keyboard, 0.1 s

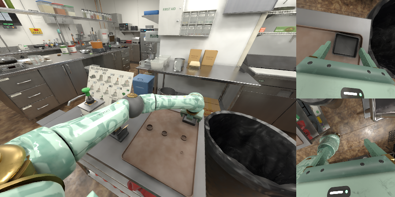R 521 199 -91, 0 100 0, 85 0 -52, 110. L 268 455 456, 25 88 40, 86 0 -52, 89. Base. Head 31 34. Camera 496, 0 56 83, 100 0 0

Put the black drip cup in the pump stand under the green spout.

L> d1 f4
